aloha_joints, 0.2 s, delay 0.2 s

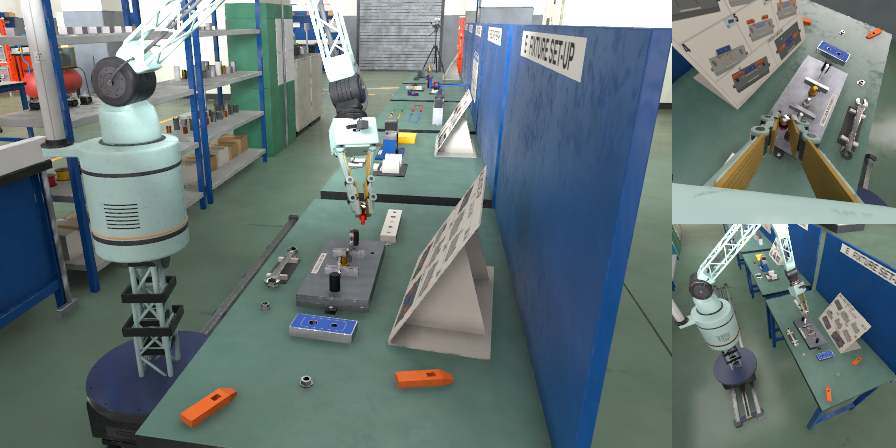R joints 101 46 118 -88 33 -29, -295 -695 133, -58 -10 -81, -19 98 1, 19. Torso joints 220. Base. Camera -1640 -615 586, 94 -1 -35, -1 -100 0
[1.763, 0.805, 2.058, -1.540, 0.582, -0.505, 0.11, 0.220, 0.000, 0.000, 0.000]

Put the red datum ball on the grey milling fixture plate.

[1.820, 0.886, 1.964, -1.554, 0.595, -0.498, 0.09, 0.220, 0.000, 0.000, 0.000]
